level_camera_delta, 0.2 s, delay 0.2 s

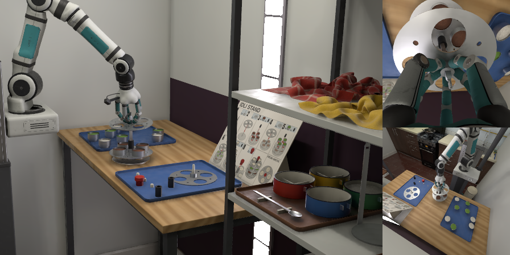R -248 526 2239, 7 97 24, 25 -25 93, 22, tips 0 -16 145, 18 -4 146, 12 18 148, -11 17 147, -17 -4 146. Base. Camera 707, 0 24 97, 100 -2 0

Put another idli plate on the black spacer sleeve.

R500532500524500494486t500503500i492501497m495493496r504492496l508501497 B500500500
